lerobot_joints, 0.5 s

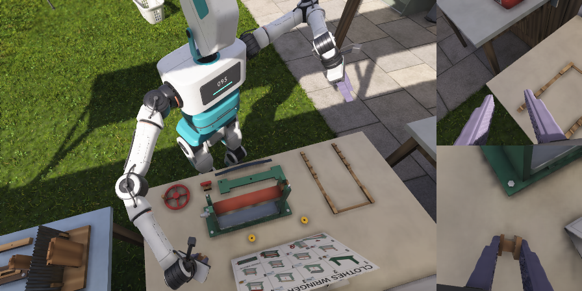R joints 66 55 -76 52 -84 84 -121, 493 -466 62, -10 23 -97, 91 42 0, 30. L joints 136 74 -121 125 -110 86 78, 482 401 347, 54 30 -79, 50 -87 0, 49. Torso joints 391. Base. Camera 656 -399 1017, -46 30 -84, 66 75 -9
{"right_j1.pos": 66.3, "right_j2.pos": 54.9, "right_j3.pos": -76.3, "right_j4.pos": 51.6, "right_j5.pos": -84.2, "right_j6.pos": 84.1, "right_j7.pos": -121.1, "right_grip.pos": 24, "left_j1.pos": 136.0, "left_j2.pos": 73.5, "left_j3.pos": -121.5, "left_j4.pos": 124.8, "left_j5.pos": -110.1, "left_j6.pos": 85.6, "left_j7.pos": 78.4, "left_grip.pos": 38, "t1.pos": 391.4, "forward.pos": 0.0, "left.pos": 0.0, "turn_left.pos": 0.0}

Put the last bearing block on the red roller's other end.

{"right_j1.pos": 74.2, "right_j2.pos": 61.0, "right_j3.pos": -77.4, "right_j4.pos": 62.8, "right_j5.pos": -84.6, "right_j6.pos": 89.4, "right_j7.pos": -100.3, "right_grip.pos": 16, "left_j1.pos": 136.1, "left_j2.pos": 73.5, "left_j3.pos": -121.4, "left_j4.pos": 124.7, "left_j5.pos": -109.9, "left_j6.pos": 85.7, "left_j7.pos": 78.3, "left_grip.pos": 38, "t1.pos": 390.4, "forward.pos": -0.1, "left.pos": 0.0, "turn_left.pos": 0.0}
